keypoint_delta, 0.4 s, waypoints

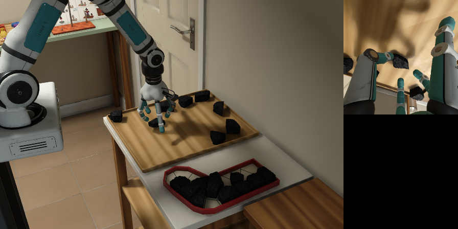R -81 788 1286, 1 100 9, -100 0 9, 64, tips 0 -40 147, 108 -35 133, 24 33 147, -24 32 147, -111 -36 131. Base. Camera 849, -2 52 85, 100 3 0

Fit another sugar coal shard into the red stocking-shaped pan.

R503527501483501501514500497t500508500i504499495m496494500r505493500l498499498 B500500500
